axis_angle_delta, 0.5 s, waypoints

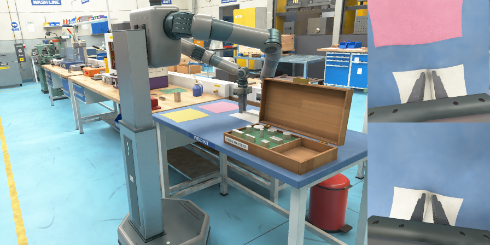R 637 -236 14, 0 0 -100, -100 -1 0, 20. L 641 -24 14, 0 1 -100, 100 1 0, 22. Base. Camera -724 -1501 566, 50 82 -30, 85 -53 -5

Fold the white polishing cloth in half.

right position: -0.1 0.0 -0.4; rotation: 0.92 0.37 -0.09 0.1; gripper: 1.3
left position: 0.0 0.0 -0.3; rotation: -0.39 0.92 0.04 0.3; gripper: 1.6
base: 0.0 0.0 0.0
